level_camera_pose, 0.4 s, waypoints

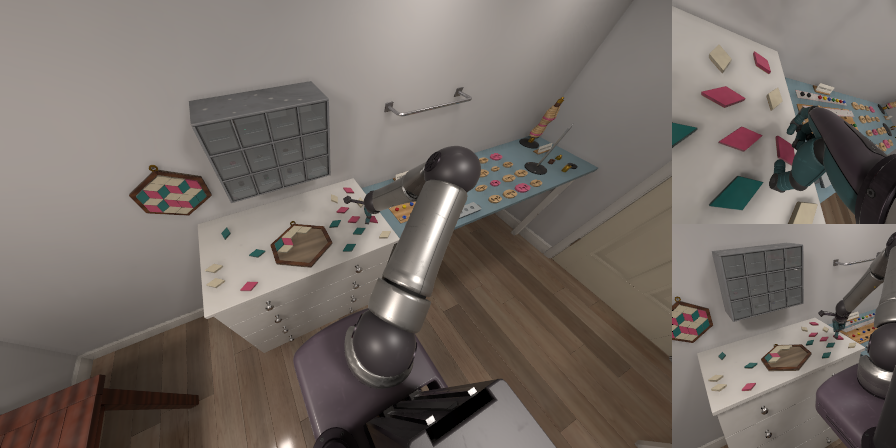R 144 766 663, 0 100 -1, 22 1 98, 27, tips 16 17 107, 16 76 107, 6 43 74, -10 40 66, -21 39 60. Base. Camera 796, 0 78 63, 100 0 0
R536692416500600499522501598027t500500500i500500500m500500500r500500500l500500500 B500500500

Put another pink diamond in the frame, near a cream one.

R542694417500600499523501597027t500499499m500500499
